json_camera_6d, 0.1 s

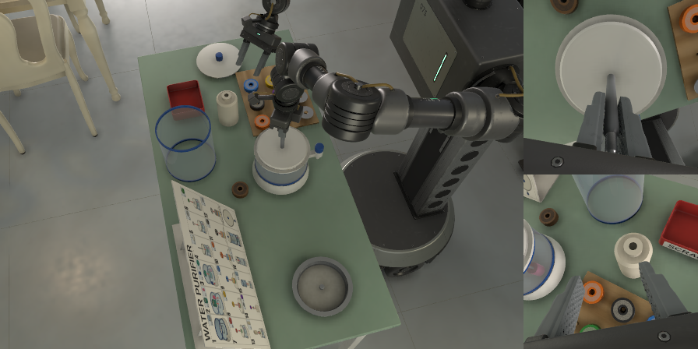R -41 -327 1486, -40 82 42, -79 -54 30, 58. L 61 -123 1369, 0 49 87, 35 -82 46, 14. Camera 2077, 0 -49 -87
{"right": {"position": [-0.041, -0.327, 1.486], "rotation": [-0.474, 0.213, -0.855, -0.786, -0.539, 0.302], "gripper": 0.058}, "left": {"position": [0.061, -0.123, 1.369], "rotation": [-0.936, -0.308, 0.172, 0.353, -0.816, 0.458], "gripper": 0.014}}

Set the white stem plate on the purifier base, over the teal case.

{"right": {"position": [-0.007, -0.315, 1.510], "rotation": [-0.388, 0.263, -0.883, -0.863, -0.441, 0.248], "gripper": 0.065}, "left": {"position": [0.061, -0.132, 1.352], "rotation": [-0.936, -0.310, 0.168, 0.353, -0.815, 0.460], "gripper": 0.022}}
